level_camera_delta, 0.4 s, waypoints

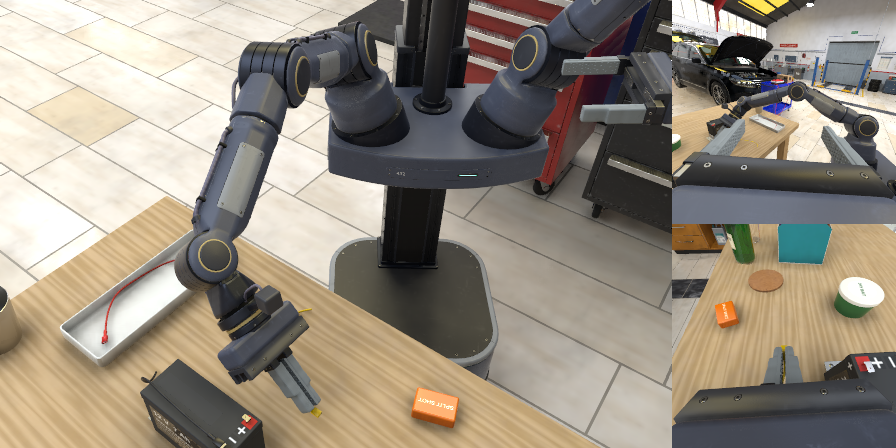R -36 717 438, 58 64 -50, -60 -7 -79, 4. L 329 425 730, -100 7 7, 7 0 100, 110. Camera 779, 0 68 74, 100 0 0

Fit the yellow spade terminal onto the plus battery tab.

R470420500494502505496 L500500500500500500500
